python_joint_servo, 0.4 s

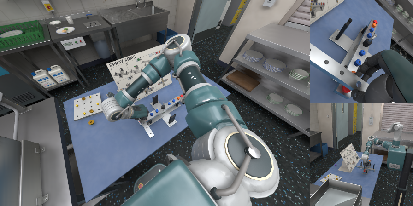R joints 93 30 -118 121 -100 103 2, 390 -135 119, 0 1 -100, 0 -100 -1, 20, tips 16 28 124, 24 64 125, 5 63 125, -10 43 56, -22 41 51. Torso joints 800. Base. Head -35 54. Camera 114 -45 651, 48 -33 -81, -57 -82 0
arm.servo_j([1.628, 0.531, -2.052, 2.106, -1.750, 1.797, 0.030])
arm.gripper.move(0.020)
arm.move_thumb(0.016, 0.028, 0.124)
arm.move_index(0.024, 0.064, 0.125)
arm.move_middle(0.005, 0.063, 0.125)
arm.move_ring(-0.010, 0.043, 0.056)
arm.move_little(-0.022, 0.041, 0.051)
torso.move(0.800)
base.move(0.000, 0.000, 0.000)
head.move(-0.607, 0.949)

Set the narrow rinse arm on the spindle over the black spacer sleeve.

arm.servo_j([1.747, 0.838, -2.125, 2.215, -1.855, 1.798, -0.182])
arm.gripper.move(0.005)
arm.move_thumb(0.020, 0.069, 0.104)
arm.move_index(0.021, 0.043, 0.117)
arm.move_middle(0.005, 0.043, 0.115)
arm.move_ring(-0.010, 0.044, 0.055)
arm.move_little(-0.021, 0.041, 0.051)
